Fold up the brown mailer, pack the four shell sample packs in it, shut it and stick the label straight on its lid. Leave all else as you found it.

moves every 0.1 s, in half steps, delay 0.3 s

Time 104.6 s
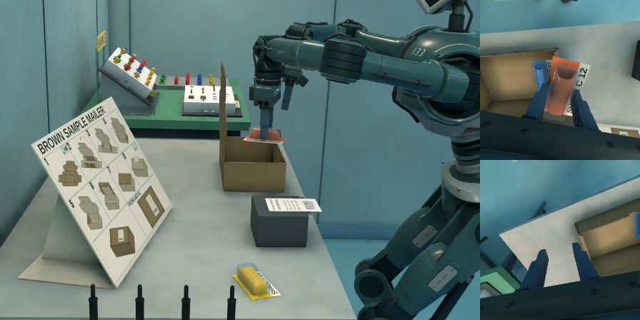C516 R536599737487599502490500401040e589552796 L519601665501600500479500402035e554542596

L498516600502472499500e492508593
L498510563502482501500
L499502519
hold
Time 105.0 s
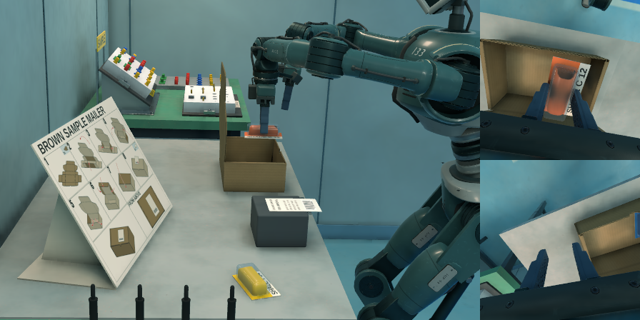C516 R536599737486599502490500401040e589552796 L518605688501600499503499400035e548544618

L499500498
R501500502
hold
R501498502
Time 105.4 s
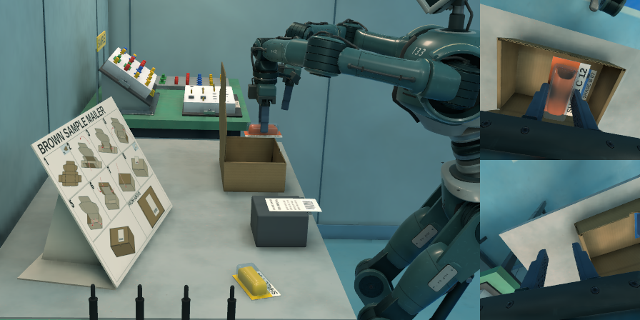C516 R536599737487599502490500400040e589552796 L518605693500600500508500400035e548544625

hold
hold
hold
L477532500
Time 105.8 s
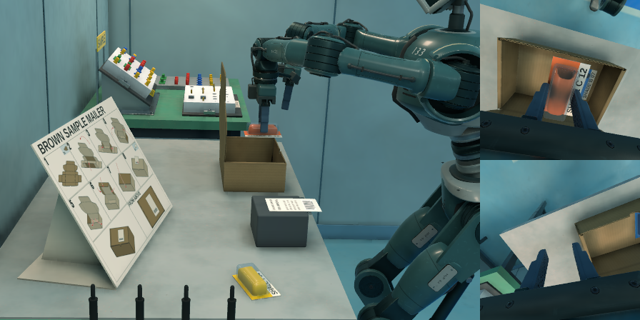C516 R536599738487599502490500401040e589552796 L518605693500600500508500400035e548544625

L458566499
R498502501 L463586500
L479584499500500500500
L492580500e499542513
L496570501e500532515
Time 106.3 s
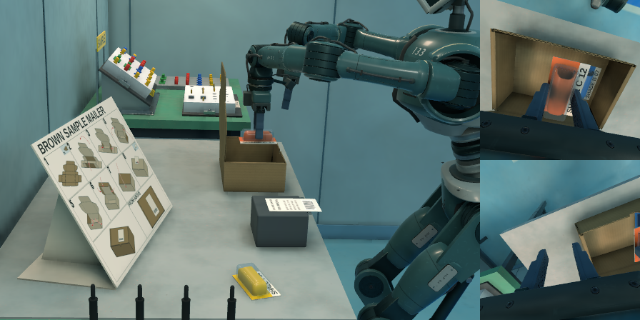C516 R536599738486599502490500401040e589552796 L514612693500600500508500400035e548549627

L498560501
L500550500
L500530500
hold
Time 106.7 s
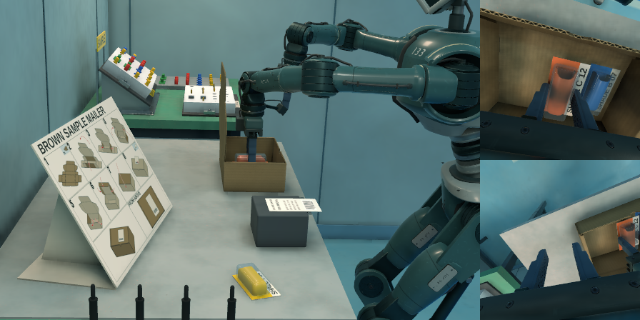C516 R536599738487599502490500401040e589552796 L511630693500600500508500400035e547558630

hold
hold
L500500500
hold
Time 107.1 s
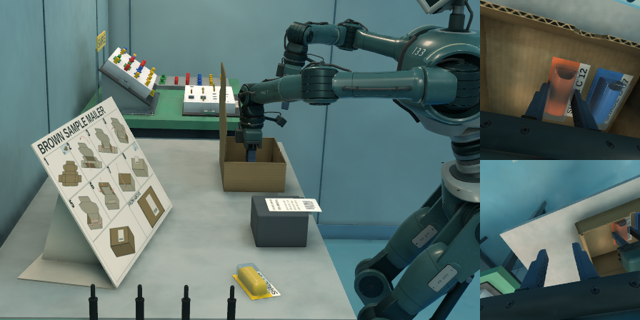C516 R536599738486599502490500400040e589552796 L511636693500600500508500400035e548562631

hold
hold
L500500500500500500511
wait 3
L500484500
L502444499
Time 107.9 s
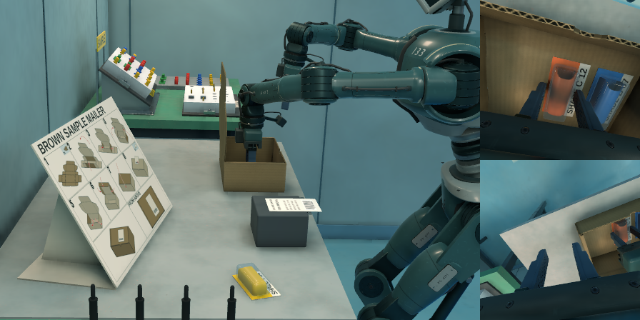C516 R536599738487599502490500400040e589552796 L511636693500600500508500400046e548562631

L504410501
L513400503
L521408494e502446477
L528424480500504500500e503450464
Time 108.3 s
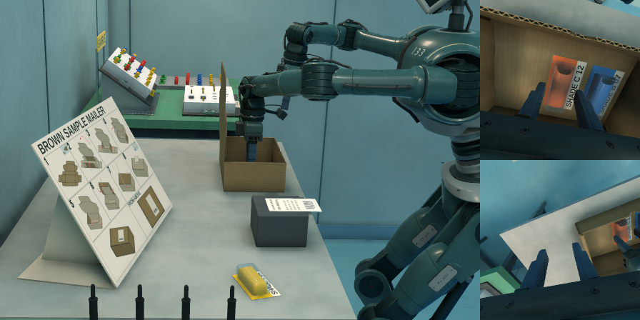C516 R536599738487599501490500400040e589552796 L511628693500600500508500400046e547559630

L526444458500508500500e504464445
L516470427499514498500e506478428
L506492405499518498500e511490410
L504500398499520498500e516496407
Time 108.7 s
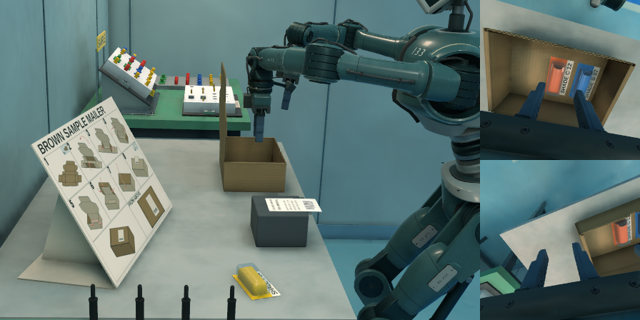C516 R536599738487599501490500400040e589552796 L516610691499600500506500400046e548548624

L503498396500520500500
L503498396500520500500
L503498396499520498500
L504498398499520498500
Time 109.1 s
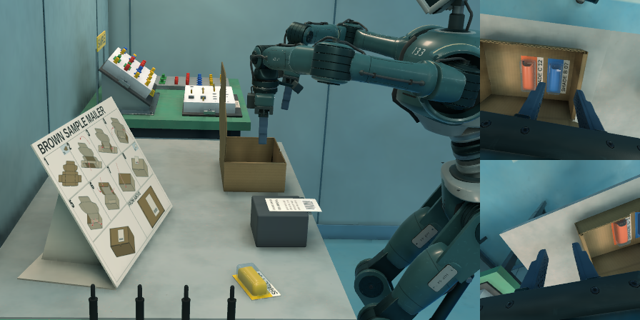C516 R536599738487599501490500400040e589552796 L518607670500600500493500400046e550545606

L504498398498520501500e543500422
L504498398498520501500e547498427
L504500398500520500500e550506431
L501502396500520500500e551508437
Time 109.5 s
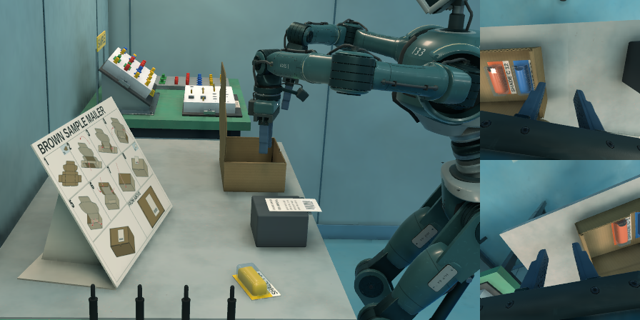C516 R536599738487599501490500400040e589552796 L519607648500600501477501403046e557546586

L499502397499520498500
L498504399499522498500
L495510398498524501500
L490512399498524501500
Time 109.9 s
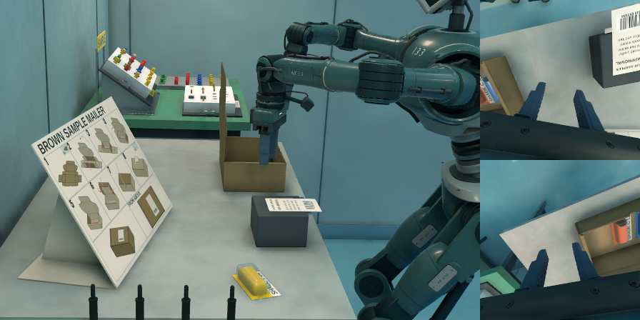C516 R536599738487599501490500400040e589552796 L519607625500600501463500407046e568547571

L488514400500526500503
L487516398500526500500
L487518398498526501500e532506479
L486516400498526501500e525502485
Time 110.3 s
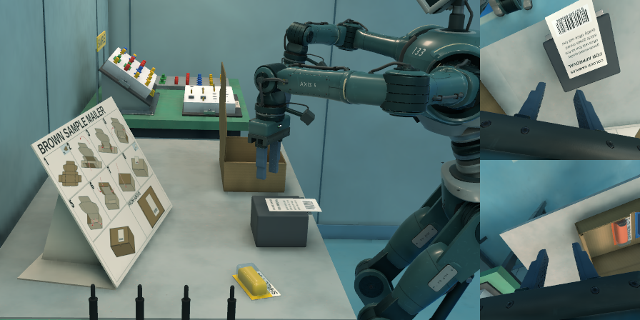C516 R536599738486599501490500400040e589552796 L518609603500600500447500415046e579550561

L486516400500528500500e520504489
L485518398500526500500
L485518398499526502500
L488518400499526502500
